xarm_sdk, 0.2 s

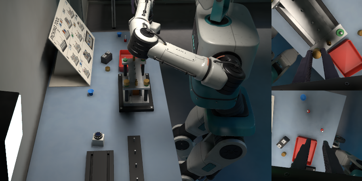R 399 -360 229, 0 0 -100, -98 -20 0, 32. L 351 -89 150, 0 0 -100, 91 -41 0, 24. Base. Camera 301 1118 981, 5 -76 -65, -100 -8 2
right.set_servo_cartesian([399.1, -359.8, 229.3, -179.9, -0.1, -78.6])
right.set_gripper_position(210)
left.set_servo_cartesian([351.0, -89.5, 150.4, 179.9, 0.0, 66.0])
left.set_gripper_position(159)
base.move(0.0, 0.0, 0.0)

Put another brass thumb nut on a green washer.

right.set_servo_cartesian([399.1, -360.1, 228.9, -180.0, -0.1, -78.6])
left.set_servo_cartesian([350.8, -89.6, 148.5, 179.9, 0.0, 39.5])
left.set_gripper_position(1)
base.move(-0.2, 0.0, 0.0)
